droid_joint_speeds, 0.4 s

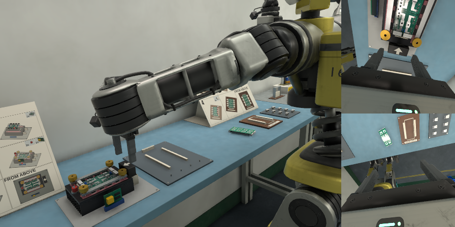R joints -6 120 33 123 -51 93 -136, 298 -286 362, 0 0 -100, 0 -100 0, 110. L joints 52 69 -59 104 77 -89 -60, 407 361 98, 0 0 -100, 100 -2 0, 72. Torso joints 432. Base. Camera -232 709 428, 73 -62 -28, -66 -75 -7

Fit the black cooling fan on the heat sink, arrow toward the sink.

[0.00, 0.00, 0.00, 0.00, 0.00, 0.00, 0.00, 0.00, 0.47, -0.01, 0.10, 0.19, 0.30, -0.51, 0.20, 0.34, -0.001, 0.000, 0.000, 0.000]
